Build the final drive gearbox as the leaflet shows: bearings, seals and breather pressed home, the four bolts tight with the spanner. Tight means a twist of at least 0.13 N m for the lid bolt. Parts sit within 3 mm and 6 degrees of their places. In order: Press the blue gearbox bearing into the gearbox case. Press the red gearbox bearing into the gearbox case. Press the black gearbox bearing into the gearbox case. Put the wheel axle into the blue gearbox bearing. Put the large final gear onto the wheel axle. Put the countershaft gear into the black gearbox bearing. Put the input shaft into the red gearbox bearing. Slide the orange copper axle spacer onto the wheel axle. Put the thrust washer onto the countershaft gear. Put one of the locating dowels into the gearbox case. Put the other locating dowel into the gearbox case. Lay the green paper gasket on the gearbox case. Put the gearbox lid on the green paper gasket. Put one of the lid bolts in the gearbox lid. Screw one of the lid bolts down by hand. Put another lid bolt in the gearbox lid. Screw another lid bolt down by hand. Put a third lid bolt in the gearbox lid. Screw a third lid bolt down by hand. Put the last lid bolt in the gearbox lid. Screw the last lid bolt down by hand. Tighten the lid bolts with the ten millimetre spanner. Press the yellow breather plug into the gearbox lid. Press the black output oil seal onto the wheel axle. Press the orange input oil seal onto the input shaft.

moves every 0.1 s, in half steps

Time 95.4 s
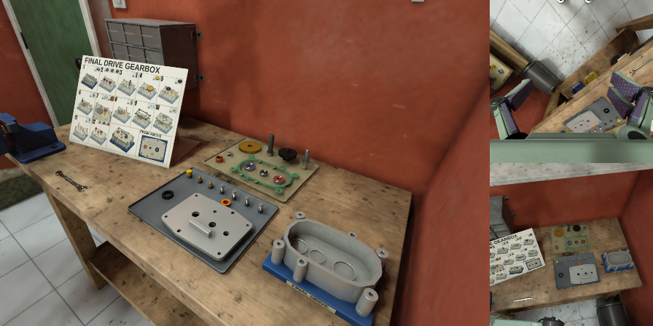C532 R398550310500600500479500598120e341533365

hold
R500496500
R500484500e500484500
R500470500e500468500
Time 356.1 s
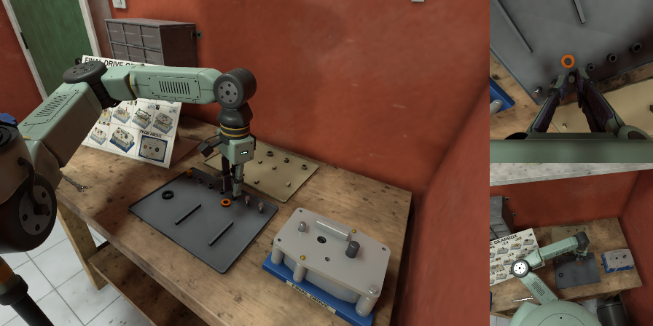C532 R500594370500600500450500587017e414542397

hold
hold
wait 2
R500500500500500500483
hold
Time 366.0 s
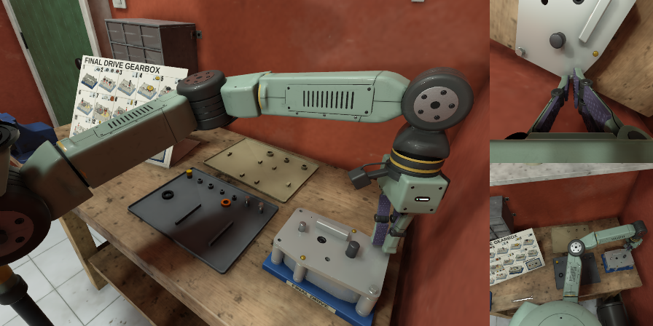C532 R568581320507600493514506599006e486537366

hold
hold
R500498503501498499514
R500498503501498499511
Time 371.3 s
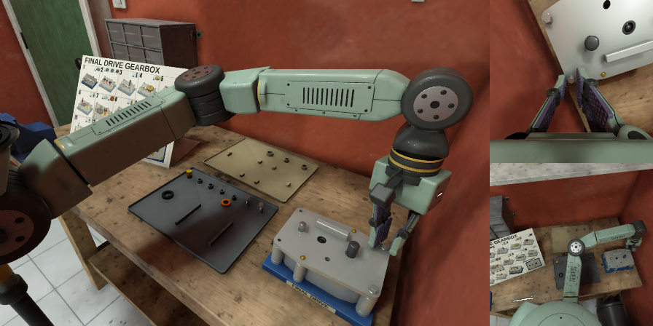C532 R568581320507600494435509575017e485535366

R500500500491390508500
R500500500493390510500
R500500500494390508500
R500500500493392507500
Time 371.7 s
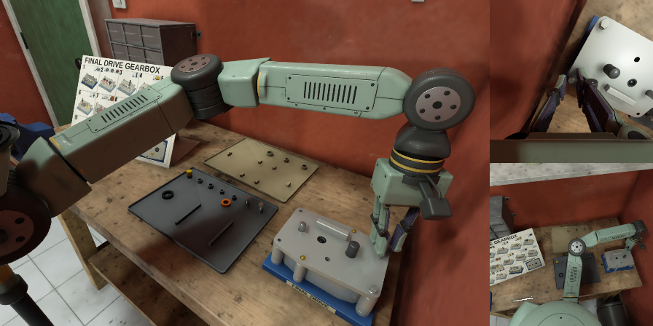C532 R568581320506600493400506502017e484530365

R500500500494414506500
R500500500497462503500
R500500500499490501483
hold
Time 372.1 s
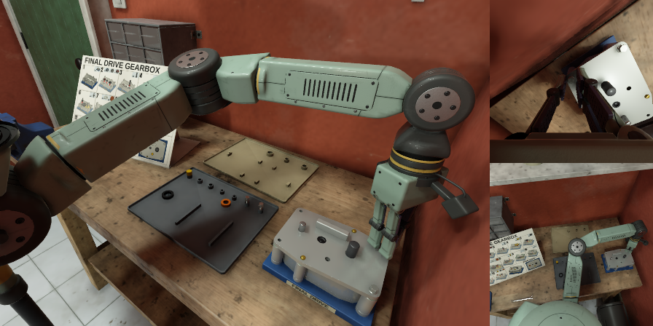C532 R568581320506600493407503463017e483528365

hold
hold
hold
hold
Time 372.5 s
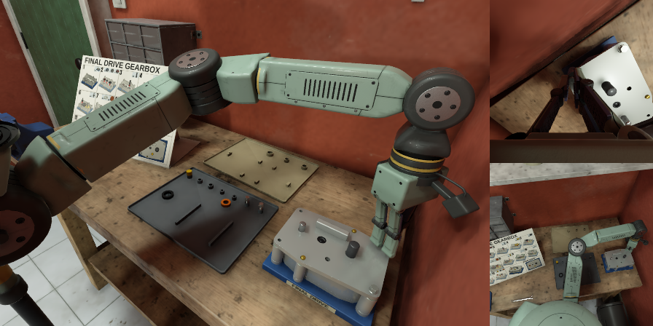C532 R568581320507600493407503463007e483528365

hold
hold
R497500500501526499500
R497500500506570494500
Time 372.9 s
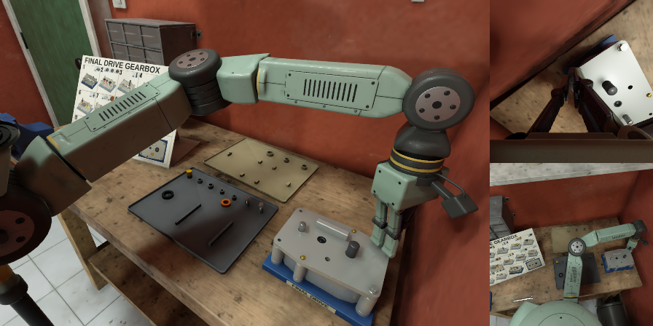C532 R568581320507600493405504470006e483529365

R497500500507600493500
R497500500507610493500
R497500500509612492500
R497500500509612492500
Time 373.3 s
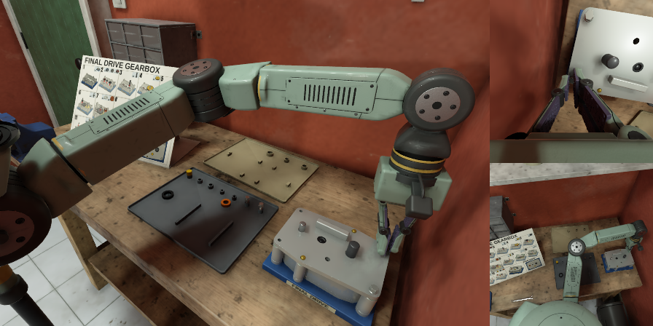C532 R568581320507600493412509547006e485533366

R499498501509610492500
R499498501509614492500
R499498501509612492500
R499498501509610492500
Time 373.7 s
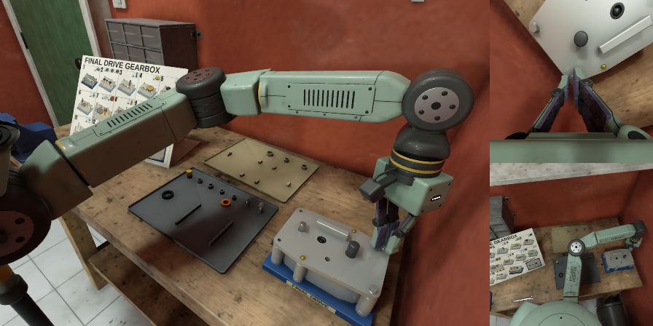C532 R568581320507600493476508597006e485536366

R500498503507586493500
R500498503501540496500
R500498503500510497500
R500498503501502499500
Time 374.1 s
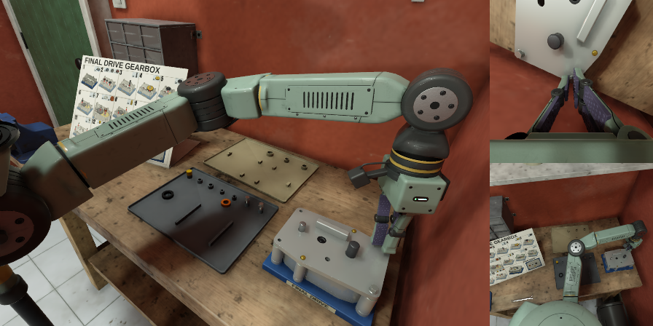C532 R568581320507600493515506599006e486538367

hold
hold
R500498503500498500515
R500498503500498500511
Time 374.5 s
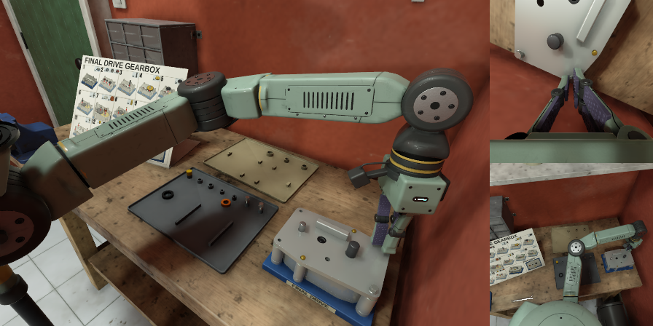C532 R568581320507600493515506599007e486538366

hold
R500500500501500499500
hold
hold
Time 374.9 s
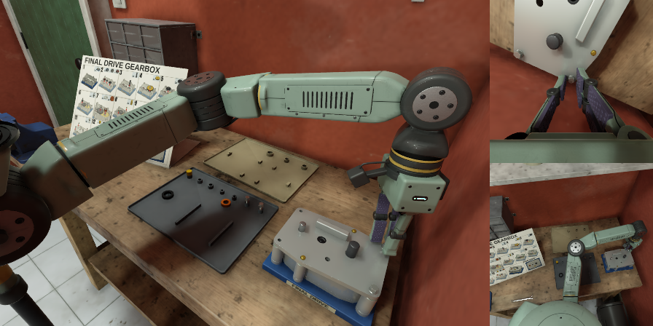C532 R568581320507600494515505599017e486538367

R500500500499476501500
R500500500494432506500
R500500500493400507500
R500500500493390507500
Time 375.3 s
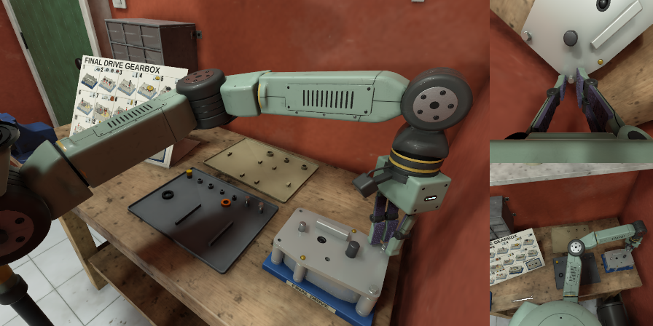C532 R568581320507600494472508596017e485536366

R500500500491388508500
R500500500491390508500e496478496
R500500500493392507500
R500500500493392507500
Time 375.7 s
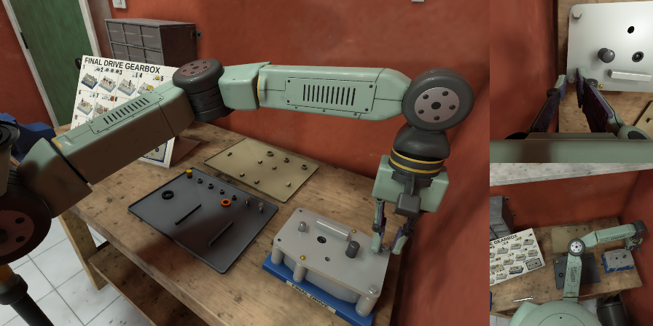C532 R568581320507600494410509542017e484532366

R500500500491390508500
R500500500491392508500
R500500500496414507500
R500500500497460503500
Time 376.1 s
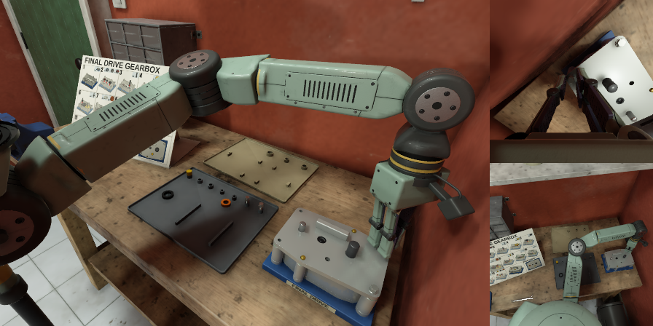C532 R568581320506600494406504467017e484529365

R500500500499490501483
R500500500500500500500
R500500500
hold
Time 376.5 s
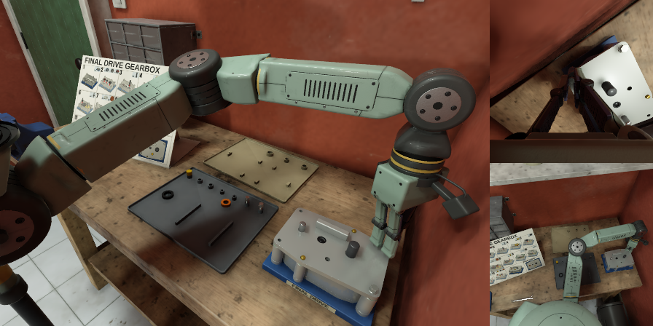C532 R568581320506600494407504463008e484528365

hold
hold
hold
hold
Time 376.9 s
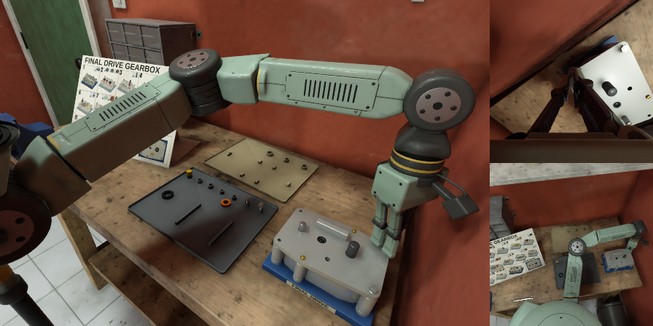C532 R568581320507600494407504463006e484528365

R497500500501526499500
R497500500504570496500
R497500500507600493500
R497500500507610493500
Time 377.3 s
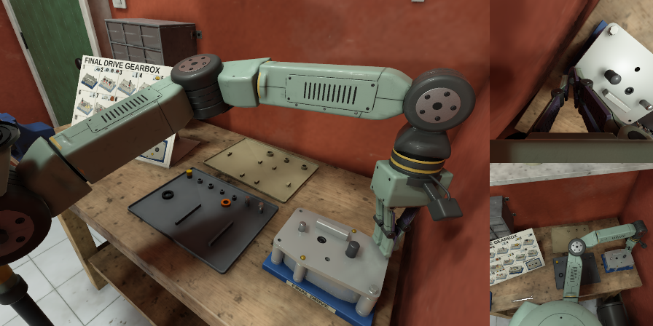C532 R568581320507600494401507507006e484531365

R497500500507610493500
R497500500509610492500
R499498501509610492500
R499498501507610493500
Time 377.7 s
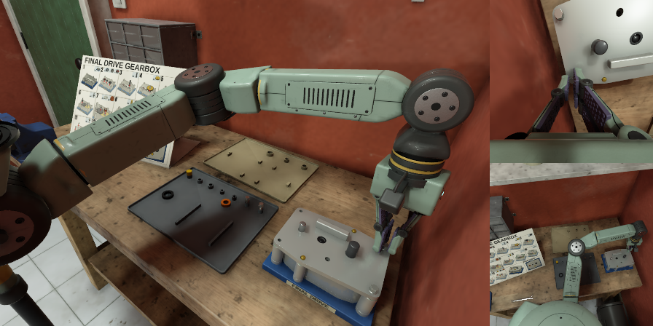C532 R568581320507600494439509579006e485535366

R499498501509610492500
R499498501507610490500
R500498503504584493500
R500498503503540497500
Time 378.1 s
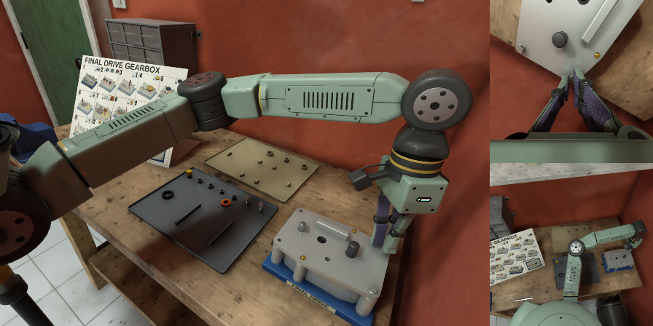C532 R568581320507600493511506599006e486538366

R500498503503510497500
hold
hold
R500498503500498500514
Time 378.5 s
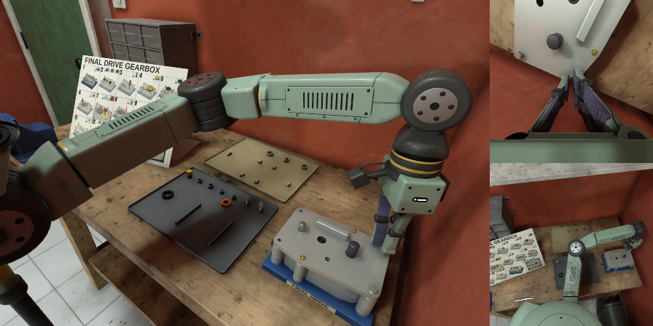C532 R568581320507600493516505599006e486538367

R500498503500498500511
hold
hold
hold
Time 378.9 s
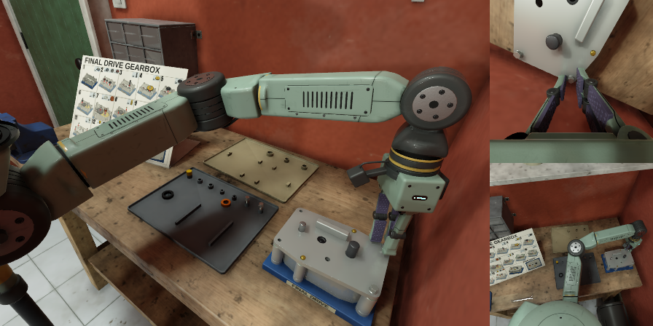C532 R568581320507600493515505599017e486538367

hold
R500502500499474501500
R500500500496430504500
R500500500493400507500
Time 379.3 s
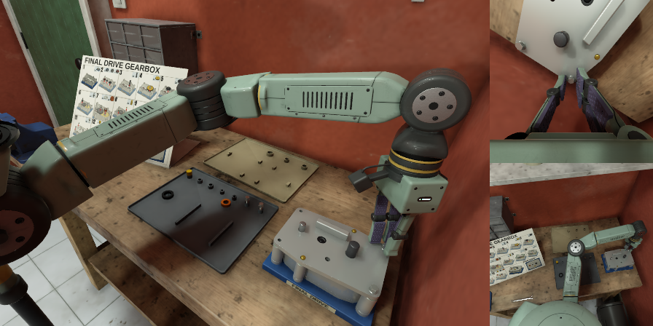C532 R568581320507600494490507599017e485537367

R500500500493394507500
R500500500491390508500
R500500500491392508500e496478496
R500498500493390507500
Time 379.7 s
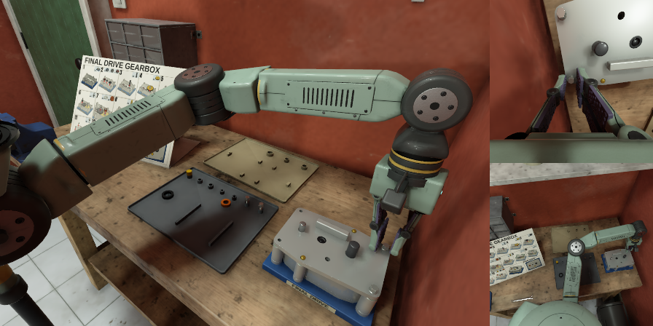C532 R568581320507600494421509560017e485534366

R500498500494388508500
R500500500491388508500
R500500500491392508500
R500500500494414506500
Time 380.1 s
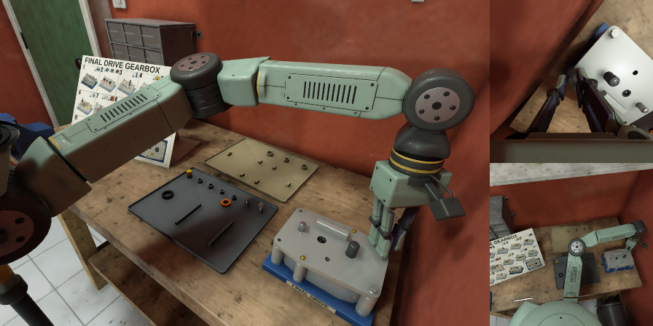C532 R568581320506600494402505481017e484530365

R501500499497460503500
R500500500499490501483
hold
hold
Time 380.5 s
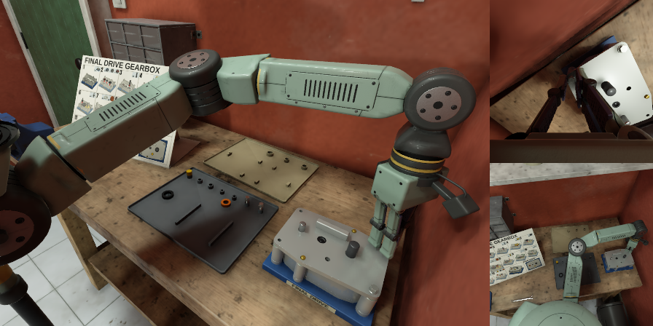C532 R568581320506600493407503463012e484529365

hold
hold
hold
hold
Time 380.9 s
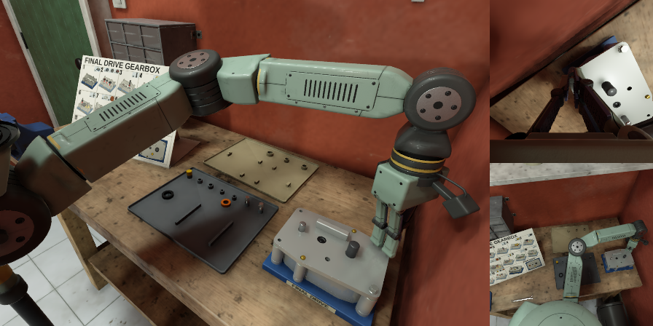C532 R568581320506600493407504463007e484529365

hold
R497500500501526499500
R497500500504570496500
R497500500507602493500
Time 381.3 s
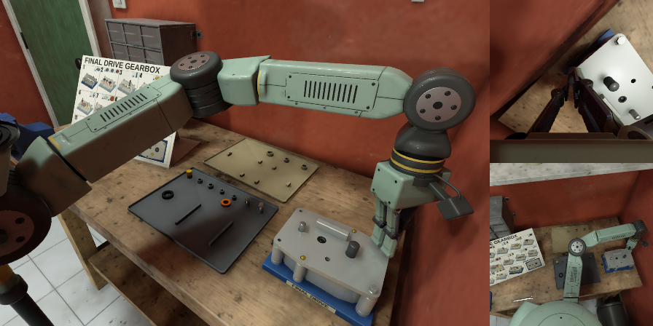C532 R568581320506600493401505486006e484530365

R497500500509610492500
R497500500509610492500
R497500500507612493500
R499500501507610493500
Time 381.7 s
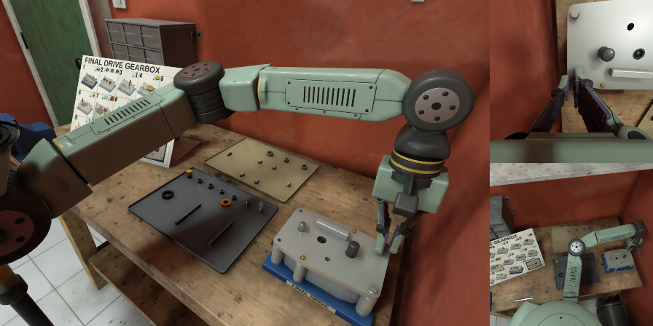C532 R568581320507600494423509563006e485534366

R499500501509612492500
R499500501509612492500
R499500501509612492500
R500500503506584492500
